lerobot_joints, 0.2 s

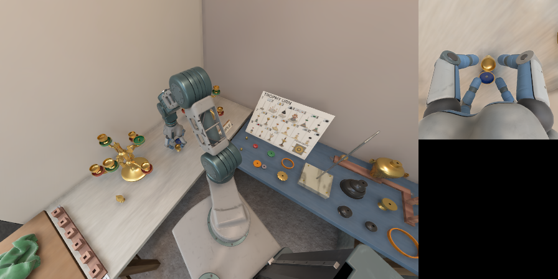R joints 23 -31 25 115 0 40 -13, 566 -9 858, 0 0 -100, 93 38 0, 58, tips 0 -40 157, 40 0 157, 0 37 157, -37 0 157. Torso joints 582. Base. Head -33 51. Camera 4 122 1549, 53 -34 -77, -54 -84 0
{"j1.pos": 22.6, "j2.pos": -31.4, "j3.pos": 25.3, "j4.pos": 114.6, "j5.pos": 0.0, "j6.pos": 40.0, "j7.pos": -13.3, "grip.pos": 36, "thumb_x.pos": 0.0, "thumb_y.pos": -39.8, "thumb_z.pos": 157.4, "index_x.pos": 39.7, "index_y.pos": 0.0, "index_z.pos": 157.3, "middle_x.pos": 0.0, "middle_y.pos": 37.1, "middle_z.pos": 157.2, "ring_x.pos": -36.9, "ring_y.pos": 0.0, "ring_z.pos": 157.2, "t1.pos": 582.2, "forward.pos": 0.0, "left.pos": 0.0, "turn_left.pos": 0.0, "pan.pos": -32.8, "tilt.pos": 50.7}

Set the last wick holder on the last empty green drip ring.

{"j1.pos": 22.3, "j2.pos": -31.2, "j3.pos": 29.9, "j4.pos": 115.1, "j5.pos": 0.0, "j6.pos": 34.8, "j7.pos": -13.3, "grip.pos": 32, "thumb_x.pos": 0.0, "thumb_y.pos": -34.8, "thumb_z.pos": 157.4, "index_x.pos": 34.7, "index_y.pos": 0.0, "index_z.pos": 157.3, "middle_x.pos": 0.0, "middle_y.pos": 34.3, "middle_z.pos": 157.2, "ring_x.pos": -34.4, "ring_y.pos": 0.0, "ring_z.pos": 157.2, "t1.pos": 582.3, "forward.pos": 0.0, "left.pos": 0.0, "turn_left.pos": 0.0, "pan.pos": -32.8, "tilt.pos": 50.7}
